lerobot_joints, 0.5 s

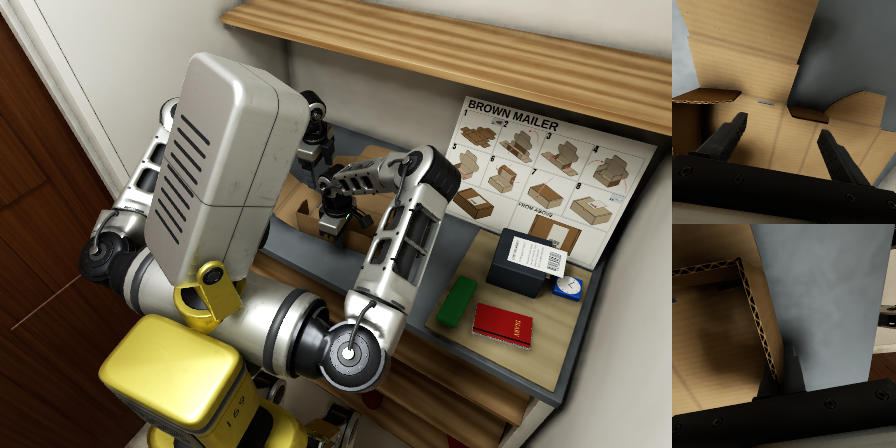R joints 113 5 -131 91 -63 54 162, 433 -14 16, 1 1 -100, -100 4 -1, 3. L joints 110 12 -124 61 -61 72 127, 573 102 101, 8 -1 -100, 100 -5 8, 86. Torso joints 377. Base. Camera -193 -334 838, 60 32 -73, 41 -91 -5
{"right_j1.pos": 112.5, "right_j2.pos": 4.8, "right_j3.pos": -130.5, "right_j4.pos": 90.9, "right_j5.pos": -63.2, "right_j6.pos": 54.0, "right_j7.pos": 161.7, "right_grip.pos": 2, "left_j1.pos": 109.6, "left_j2.pos": 12.1, "left_j3.pos": -123.7, "left_j4.pos": 61.2, "left_j5.pos": -60.6, "left_j6.pos": 72.1, "left_j7.pos": 127.2, "left_grip.pos": 78, "t1.pos": 377.5, "forward.pos": 0.0, "left.pos": 0.0, "turn_left.pos": 0.0}

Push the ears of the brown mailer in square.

{"right_j1.pos": 110.5, "right_j2.pos": 4.2, "right_j3.pos": -131.2, "right_j4.pos": 89.5, "right_j5.pos": -63.4, "right_j6.pos": 53.5, "right_j7.pos": 160.8, "right_grip.pos": 0, "left_j1.pos": 94.2, "left_j2.pos": -0.2, "left_j3.pos": -122.6, "left_j4.pos": 28.5, "left_j5.pos": -59.3, "left_j6.pos": 78.0, "left_j7.pos": 111.9, "left_grip.pos": 78, "t1.pos": 376.7, "forward.pos": 0.0, "left.pos": 0.0, "turn_left.pos": 0.0}
